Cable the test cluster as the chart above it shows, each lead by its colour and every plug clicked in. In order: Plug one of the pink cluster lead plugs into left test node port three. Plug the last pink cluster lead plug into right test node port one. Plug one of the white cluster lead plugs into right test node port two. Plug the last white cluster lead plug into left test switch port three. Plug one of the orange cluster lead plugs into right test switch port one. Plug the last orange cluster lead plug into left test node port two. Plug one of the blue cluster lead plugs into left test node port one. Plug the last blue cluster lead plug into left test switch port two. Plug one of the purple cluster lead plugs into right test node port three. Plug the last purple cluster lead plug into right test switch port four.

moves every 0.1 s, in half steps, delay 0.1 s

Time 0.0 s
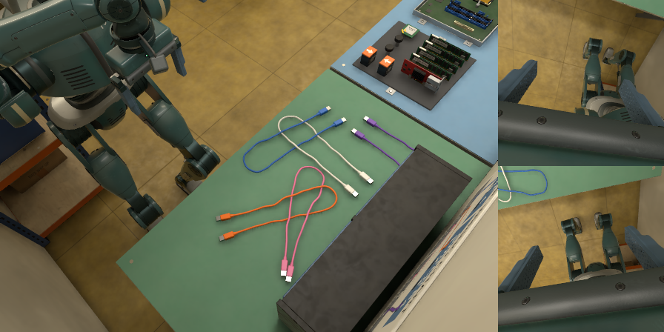C561 R444647375500600500432501427110e372607359 L474643445500600501433501426110e459610516

hold
B504501498
B513505494
B526509487
B538513481
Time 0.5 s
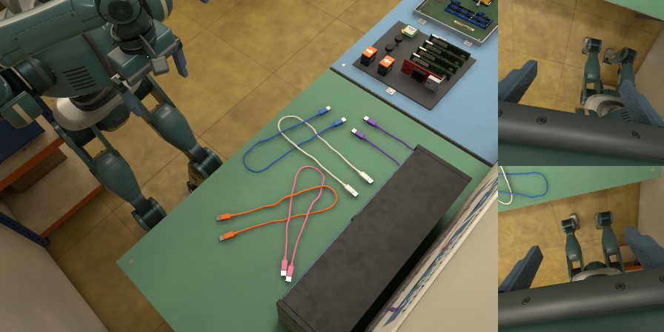C561 R446647374501600500431501428110e374607358 L477643443501600500432501427110e462610514

B549516476
B556518473
B560519471
B560519471
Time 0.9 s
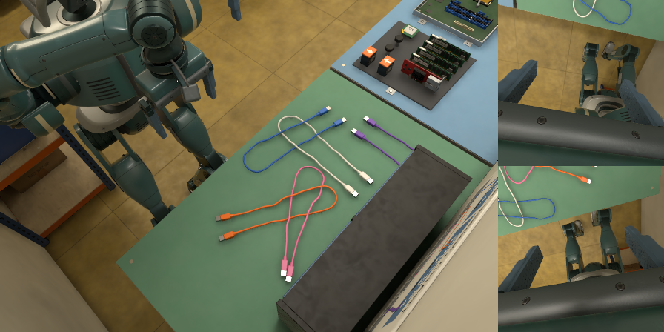C561 R461647358501600500426501433110e386607349 L497643425500600501427501432110e484610499

B557519472
B551517475
B542514479
B531510484
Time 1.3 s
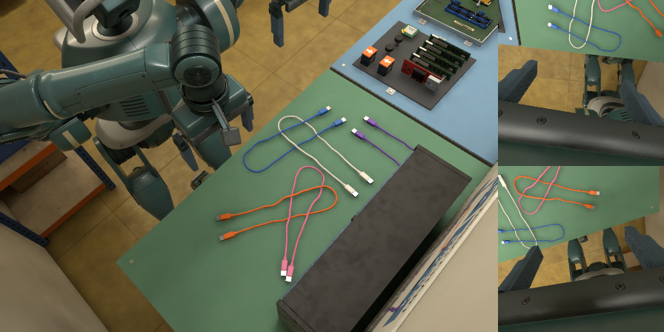C561 R478647339500600500420501439110e404607335 L519644402500600501421501439110e516610475

B519506491
hold
hold
hold
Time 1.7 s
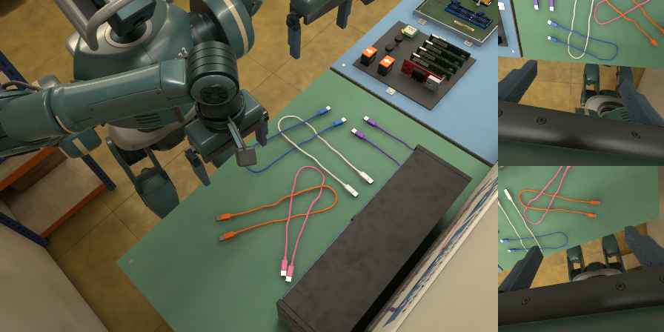C561 R480647335500600500419501441110e406607332 L523644398500600501420501440110e521610470

hold
hold
hold
hold
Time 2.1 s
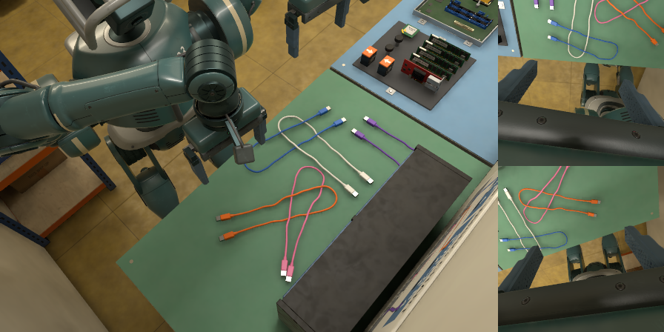C561 R480647335500600500419501441110e406607332 L522644398500600501420501440110e521610470

hold
L502500500
L506498503498498500500
L511498509494496501500
L520496514492494499500
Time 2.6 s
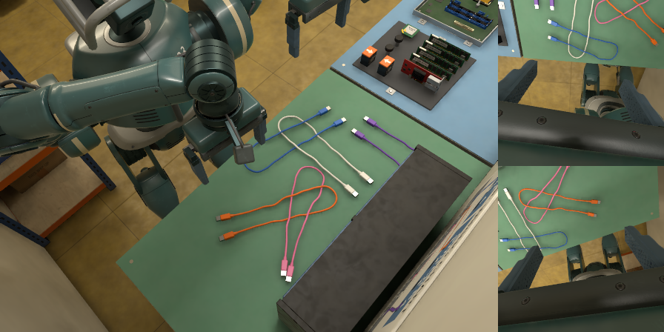C561 R480647335501600500419501441110e406607332 L523643399500600500421500439110e521611472

L528496517488492500500
L535496522486490500500e507528537
L540498527482488502500e507536543
L544500529480488502500e510544547
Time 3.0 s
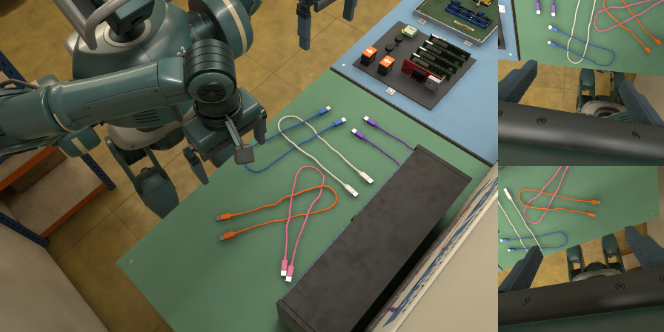C561 R480647335501600500419501441110e406607332 L528643402501600492424495435110e523615477

L548504530478486503500e514554547
L550508530476486503500e518564546
L552512530474486503500e521574542
L553518524472488505500e523582535
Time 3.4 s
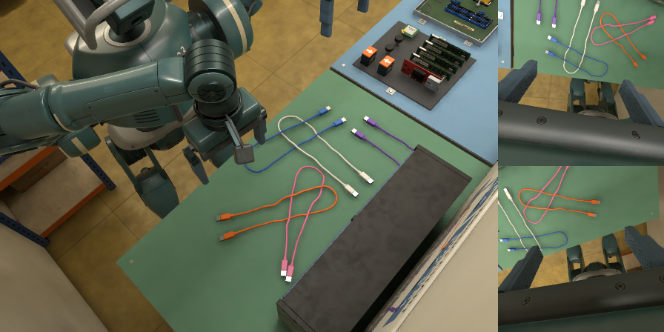C561 R480647335501600500419501441110e406607332 L540644409500596473432480430110e527631489

L552526516473490507500e525588525
L549532506473492507500e530594512
L543534493473496507500e534596498
L537534477473500507500e536600485
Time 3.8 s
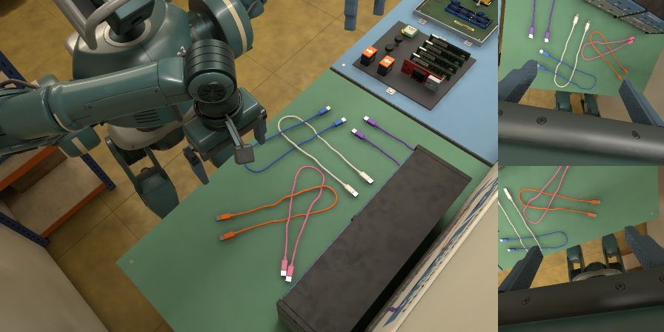C561 R480647335501600500419501441110e406607332 L551649412497588453438462431110e533651492

L531534460474502505500
L521530441474506505500e540590451
L511524426476510503500e542582430
L499514411478512501500e540570416
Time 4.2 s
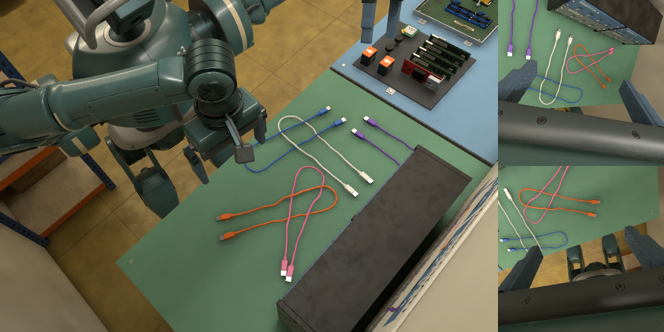C561 R480647335501600500419501441110e406607332 L556656402491577437439446442110e542671482

L485504397480516499500e536556405
L472496387481520494500e531542395
L459492378483524490500e525528390
L445496370486526486500
